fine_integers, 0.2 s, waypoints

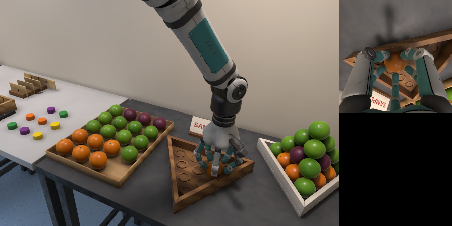R 683 -121 907, 0 0 -100, -28 96 0, 51, tips 0 -34 147, 31 -11 146, 19 27 146, -20 27 146, -33 -11 147. Base. Camera 194 -467 1404, 57 66 -49, 77 -64 4
68325,-12077,90727,-4471,31050,30,5128,0,-3429,14686,3097,-1063,14599,1892,2659,14632,-2001,2747,14637,-3314,-1094,14652,0,0,0

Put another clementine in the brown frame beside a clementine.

68325,-12077,90727,-4319,31090,2,5305,0,-3441,14681,3210,-1070,14600,1977,2739,14630,-1996,2855,14638,-3195,-1086,14652,86,-25,2
